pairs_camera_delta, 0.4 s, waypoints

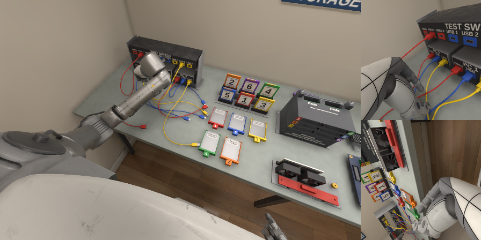R 275 307 453, -43 -87 23, 22 14 97, 9, tips 16 33 135, 16 68 135, 7 47 80, -11 44 71. L -172 -208 807, 8 39 92, 80 53 -29, 14, tips 15 -29 134, 16 -71 136, 7 -47 80, -11 -43 71. Base. Head 22 55. Camera 636, 0 -57 -82

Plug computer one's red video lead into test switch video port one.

R: position x=+0 y=+0 z=+0 grip=+1 thumb thumb_x=+0 thumb_y=+0 thumb_z=-1 index index_x=+0 index_y=+0 index_z=+0 middle middle_x=+0 middle_y=+0 middle_z=+0 ring ring_x=+0 ring_y=+0 ring_z=+0 | L: position x=-19 y=+102 z=-57 rotation rx=-3.2 ry=+14.9 rz=+21.8 grip=-1 thumb thumb_x=+1 thumb_y=+0 thumb_z=+0 index index_x=+0 index_y=+0 index_z=+0 middle middle_x=+0 middle_y=+0 middle_z=+0 ring ring_x=+0 ring_y=+0 ring_z=+0 | base forward=+0 left=+0 turn_left=+0.0
